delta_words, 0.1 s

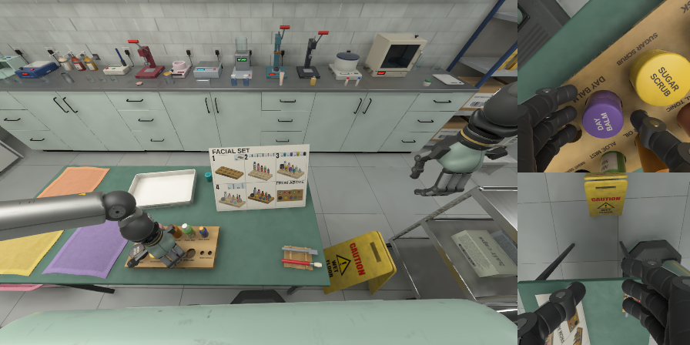R 459 388 290, 0 100 1, 3 1 -100, 36, tips 0 -28 145, 23 26 146, 0 26 146, -23 26 146. L -322 686 190, 3 100 0, -73 3 69, 54, tips 0 36 145, 23 -34 147, 0 -35 146, -23 -35 147. Base. Camera 744, 0 77 64, 100 0 0

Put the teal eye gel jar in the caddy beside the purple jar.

R right 0 tipaway 0t500500500i500500500m500499500r500499500 L up 22 tipaway 0 open 1t500501500i500499500m500500500r500500500 B500500500
